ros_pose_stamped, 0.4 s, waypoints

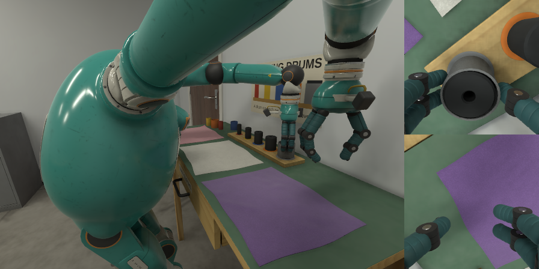R 394 -379 1000, -1 0 -100, -91 42 1, 44, tips 0 -31 145, 12 30 147, -12 30 147. L 513 -135 921, -1 -1 -100, 64 77 -1, 49, tips 0 33 145, 12 -33 146, -12 -33 146. Base. Camera 28 -640 1160, 31 91 -28, 94 -33 -5
right_pose: {position: {x: 0.3938, y: -0.3795, z: 0.9999}, orientation: {x: 0.539, y: -0.842, z: -0.003, w: 0.004}}
right_gripper: {position: 0.0443}
right_thumb: {thumb_x: 0.0000, thumb_y: -0.0311, thumb_z: 0.1453}
right_index: {index_x: 0.0115, index_y: 0.0305, index_z: 0.1465}
right_middle: {middle_x: -0.0115, middle_y: 0.0301, middle_z: 0.1467}
left_pose: {position: {x: 0.5131, y: -0.1351, z: 0.9214}, orientation: {x: -0.339, y: -0.941, z: 0.007, w: 0.001}}
left_gripper: {position: 0.0491}
left_thumb: {thumb_x: 0.0000, thumb_y: 0.0334, thumb_z: 0.1452}
left_index: {index_x: 0.0115, index_y: -0.0326, index_z: 0.1464}
left_middle: {middle_x: -0.0115, middle_y: -0.0330, middle_z: 0.1462}
base: {forward: 0.0000, left: 0.0000, turn_left: 0.000}

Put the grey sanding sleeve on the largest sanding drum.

right_pose: {position: {x: 0.3938, y: -0.3794, z: 1.0000}, orientation: {x: 0.539, y: -0.842, z: -0.003, w: 0.004}}
right_gripper: {position: 0.0441}
right_thumb: {thumb_x: 0.0000, thumb_y: -0.0308, thumb_z: 0.1452}
right_index: {index_x: 0.0115, index_y: 0.0303, index_z: 0.1464}
right_middle: {middle_x: -0.0115, middle_y: 0.0302, middle_z: 0.1467}
left_pose: {position: {x: 0.5132, y: -0.1347, z: 0.9212}, orientation: {x: -0.339, y: -0.941, z: 0.007, w: 0.001}}
left_gripper: {position: 0.0483}
left_thumb: {thumb_x: 0.0000, thumb_y: 0.0344, thumb_z: 0.1453}
left_index: {index_x: 0.0115, index_y: -0.0337, index_z: 0.1464}
left_middle: {middle_x: -0.0115, middle_y: -0.0342, middle_z: 0.1464}
